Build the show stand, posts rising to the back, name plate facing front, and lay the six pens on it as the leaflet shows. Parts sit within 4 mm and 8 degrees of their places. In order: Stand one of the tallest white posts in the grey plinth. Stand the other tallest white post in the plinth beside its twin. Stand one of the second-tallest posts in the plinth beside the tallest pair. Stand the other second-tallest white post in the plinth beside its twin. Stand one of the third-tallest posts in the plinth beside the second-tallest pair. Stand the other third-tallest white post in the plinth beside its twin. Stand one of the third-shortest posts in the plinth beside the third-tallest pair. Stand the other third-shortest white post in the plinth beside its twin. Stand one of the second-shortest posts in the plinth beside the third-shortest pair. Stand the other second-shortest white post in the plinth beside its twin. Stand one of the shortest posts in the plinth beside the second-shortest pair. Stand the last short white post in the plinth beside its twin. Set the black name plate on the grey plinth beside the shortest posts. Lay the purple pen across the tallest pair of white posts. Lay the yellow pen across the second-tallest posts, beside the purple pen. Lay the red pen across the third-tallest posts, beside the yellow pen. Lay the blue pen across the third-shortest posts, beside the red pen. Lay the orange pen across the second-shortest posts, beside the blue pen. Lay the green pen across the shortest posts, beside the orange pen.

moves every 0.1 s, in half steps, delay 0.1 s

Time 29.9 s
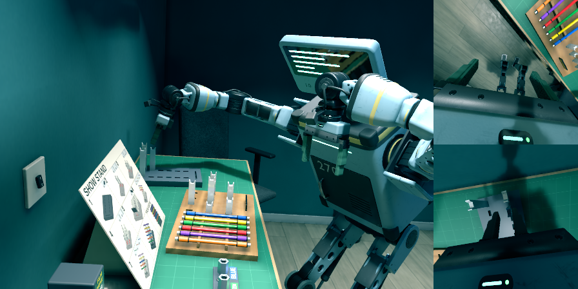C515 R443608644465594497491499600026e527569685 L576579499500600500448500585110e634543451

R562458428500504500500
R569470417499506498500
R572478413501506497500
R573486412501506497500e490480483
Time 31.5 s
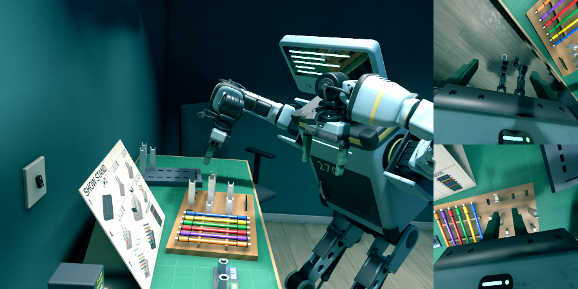C515 R500610574466594503506499600026e512555649 L576579499500600500448500585110e634543451

R522536475
R508522490
R501508497
hold
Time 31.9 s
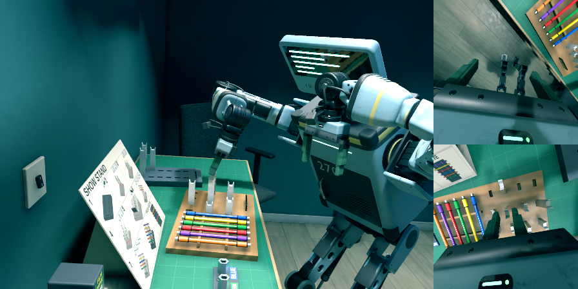C515 R503615571466594502506500600026e510556645 L576579499500600500448500585110e634543451

hold
R498520501
R497540502501500502500
R498544504
R500534500
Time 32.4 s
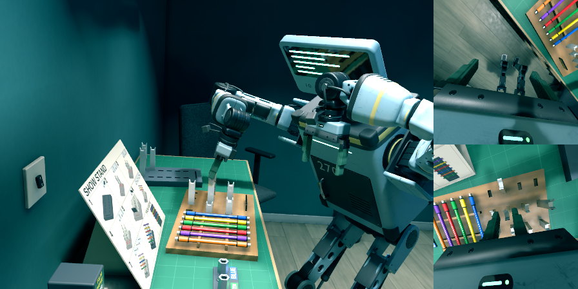C515 R503621571466594503506499600026e510559645 L576579499500600500448500585110e634543451

R500522500
R500512500
R500506500
hold
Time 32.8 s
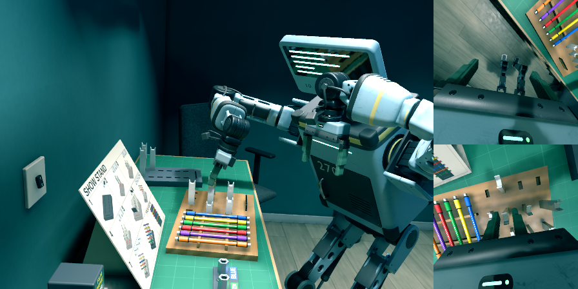C515 R503624571466594503506499600026e509561645 L576579499500600500448500585110e634543451

hold
R500500500500500500474
hold
hold
